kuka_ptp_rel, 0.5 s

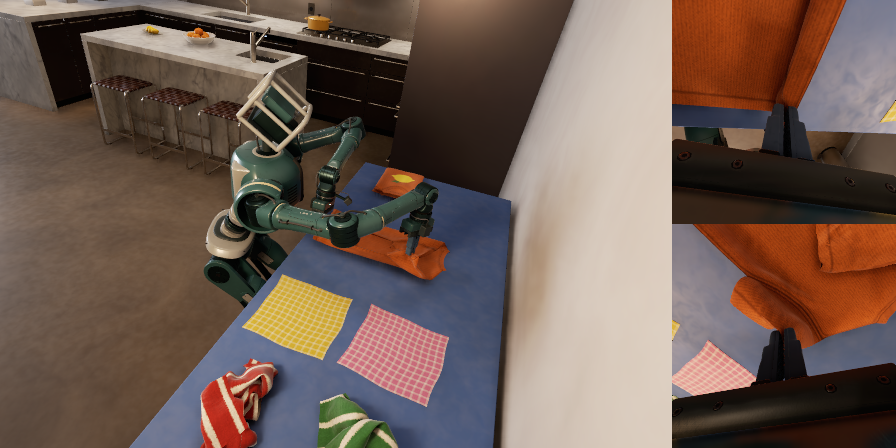R joints 103 33 -92 70 -87 106 -92, 551 -249 946, -5 -15 -99, 78 61 -13, 4. L joints 113 4 -96 117 -71 61 90, 238 -103 892, -9 -25 -96, -32 -91 26, 4. Torso joints 265. Base. Camera 253 -1298 1761, 3 82 -57, 99 3 10

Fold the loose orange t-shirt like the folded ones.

R: PTP_REL {A1 5.31, A2 -13.72, A3 -11.00, A4 -9.21, A5 2.74, A6 -0.48, A7 2.44}
R: GRIP(0.0)
L: PTP_REL {A1 -4.52, A2 11.08, A3 0.31, A4 6.39, A5 -2.58, A6 -6.38, A7 -4.14}
L: GRIP(5.3)
